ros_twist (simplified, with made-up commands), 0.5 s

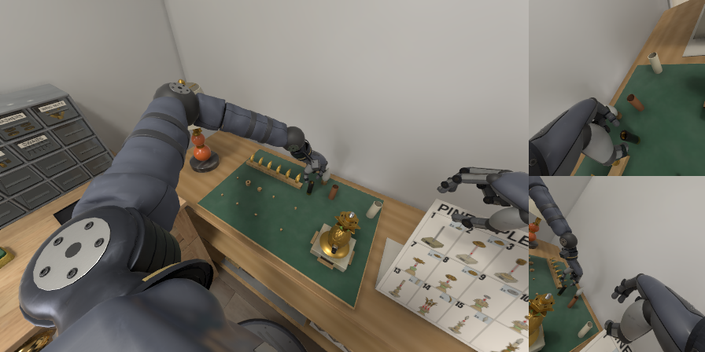R 503 -95 328, 36 35 -86, 61 61 50, 39, tips 15 20 124, 24 74 125, 6 75 125, -10 40 66, -22 39 60. L 611 218 104, 0 0 -100, -89 46 0, 20, tips 15 -23 124, 15 -71 126, 6 -44 74, -10 -40 66, -21 -39 60. Base. Camera 113 51 612, 55 44 -71, 63 -78 0

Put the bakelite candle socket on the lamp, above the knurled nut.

right_twist: {linear: {x: 0.000, y: 0.000, z: 0.000}, angular: {x: 0.00, y: 0.00, z: 0.00}}
right_gripper: {position: 0.040}
right_thumb: {thumb_x: 0.000, thumb_y: 0.000, thumb_z: 0.000}
right_index: {index_x: 0.000, index_y: 0.000, index_z: 0.000}
right_middle: {middle_x: 0.000, middle_y: 0.000, middle_z: 0.000}
right_ring: {ring_x: 0.000, ring_y: 0.000, ring_z: 0.000}
right_little: {little_x: 0.000, little_y: 0.000, little_z: 0.000}
left_twist: {linear: {x: 0.002, y: 0.001, z: -0.055}, angular: {x: 0.00, y: 0.00, z: 0.00}}
left_gripper: {position: 0.017}
left_thumb: {thumb_x: 0.000, thumb_y: 0.001, thumb_z: 0.001}
left_index: {index_x: 0.001, index_y: -0.003, index_z: 0.001}
left_middle: {middle_x: 0.000, middle_y: 0.001, middle_z: -0.001}
left_ring: {ring_x: 0.000, ring_y: 0.000, ring_z: -0.001}
left_little: {little_x: -0.001, little_y: -0.002, little_z: 0.000}
cmd_vel: {linear: {x: 0.000, y: 0.000}, angular: {z: 0.000}}
